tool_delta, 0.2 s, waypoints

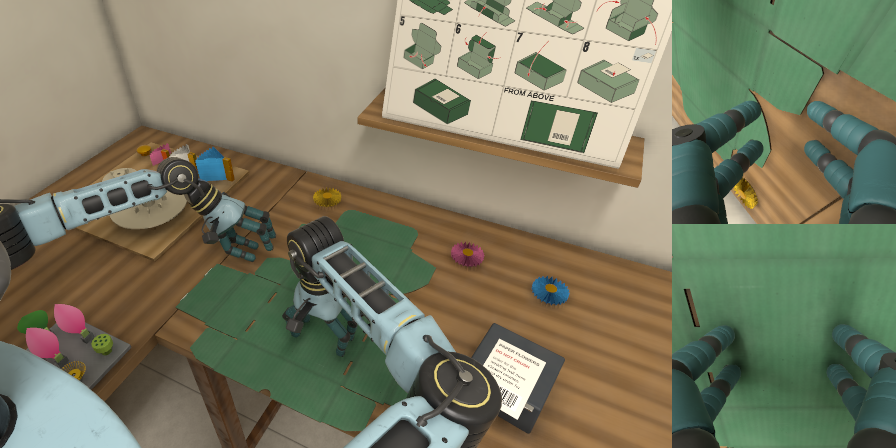R -45 732 541, 0 100 0, -89 0 46, 75, tips 19 -46 131, 19 45 131, -19 45 131, -19 -46 131. L -179 706 747, 61 79 -4, -79 61 5, 35, tips 19 25 131, 19 -26 131, -19 -26 131, -19 26 131. Base. Camera 1509, -2 66 75, 100 3 0

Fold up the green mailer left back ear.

R501500511501499500501t500500500i500501500m500501500r500500500 L499501502501499499501t500500500i500500500m500500500r500500500 B500500500
